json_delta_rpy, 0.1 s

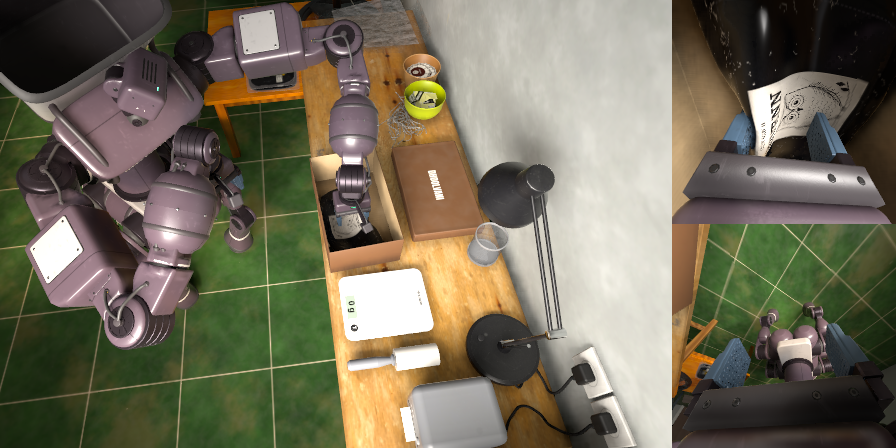R 536 -10 257, 0 0 -100, 0 -100 0, 94. L 719 248 19, 0 -1 -100, -66 -75 0, 64. Camera 1105 -271 1047, -34 39 -86, 79 61 -3

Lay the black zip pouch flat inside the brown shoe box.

{"left": {"position": {"x": 0.4, "y": 0.6, "z": 8.5}, "grip": 0.85}}
